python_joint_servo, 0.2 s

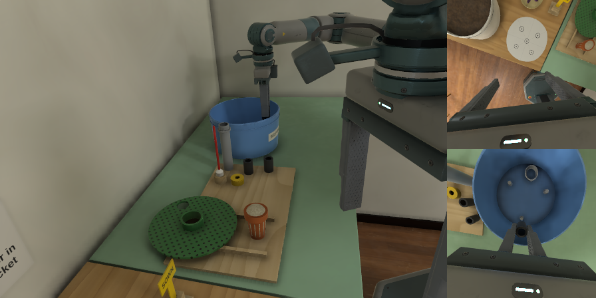R joints 108 89 -102 112 -87 96 -132, 433 -566 135, -1 0 -100, -42 -91 1, 28. L joints 120 43 -98 103 -66 98 -120, 558 239 316, 0 0 -100, 0 -100 0, 128. Torso joints 600. Base. Camera 749 455 574, -13 -87 -47, -97 20 -10
right.servo_j([1.890, 1.550, -1.781, 1.956, -1.525, 1.674, -2.296])
right.gripper.move(0.028)
left.servo_j([2.096, 0.759, -1.711, 1.796, -1.151, 1.705, -2.102])
left.gripper.move(0.128)
torso.move(0.600)
base.move(0.000, 0.000, 0.000)

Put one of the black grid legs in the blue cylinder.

right.servo_j([1.782, 1.558, -1.841, 1.967, -1.594, 1.514, -2.295])
right.gripper.move(0.000)
